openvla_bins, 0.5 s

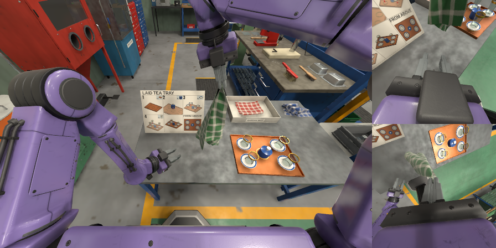R 113 -129 391, 34 63 70, 93 -12 -35, 2. L -53 151 625, 66 -14 74, 59 71 -39, 31. Base. Head 0 50. Camera 1540, 0 -64 -77

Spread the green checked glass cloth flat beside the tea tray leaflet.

134 136 133 134 159 188 14 144 123 126 144 155 92 93 128 128 128 128 128
